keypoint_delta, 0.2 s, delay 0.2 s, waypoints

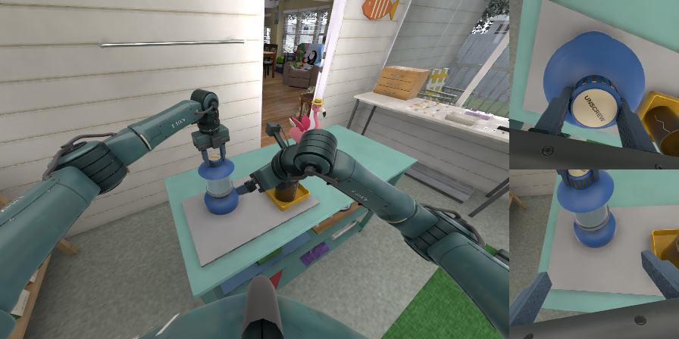R 6 313 340, -46 74 49, 72 -1 69, 110. L -142 365 499, 0 100 1, 80 0 60, 52. Base. Camera 606, 0 63 77, 100 0 0

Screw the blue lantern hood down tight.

R500501500497499498504498505 L498502500503501436498500562 B500500500
